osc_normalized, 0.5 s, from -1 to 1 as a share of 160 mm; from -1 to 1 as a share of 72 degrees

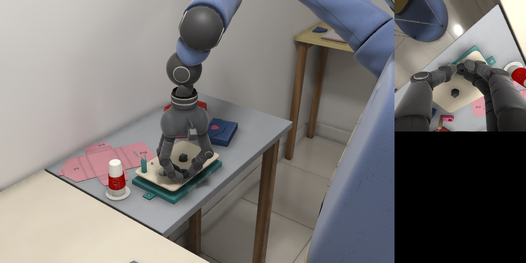R 496 133 62, 0 0 -100, 69 73 0, 14, tips 0 -18 176, 15 17 177, -15 19 177. Camera -22 822 653, 50 -71 -49, -82 -58 1

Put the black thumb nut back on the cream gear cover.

[0.011, -0.007, 0.040, -0.004, -0.003, 0.375, 0.73, 0.000, -0.108, 0.037, 0.000, 0.086, 0.025, 0.000, 0.090, 0.027]
